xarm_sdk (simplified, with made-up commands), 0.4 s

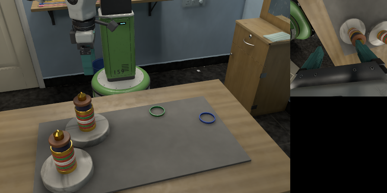R 673 -176 239, 1 0 -100, 99 -12 1, 90. Base. Camera 1478 -161 669, -79 17 -58, 21 98 -1
arm.set_servo_cartesian([673.0, -175.8, 239.2, 179.6, 0.2, 82.9])
arm.set_gripper_position(818)
base.move(0.0, 0.0, 0.0)

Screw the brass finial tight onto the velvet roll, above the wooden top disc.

finish()
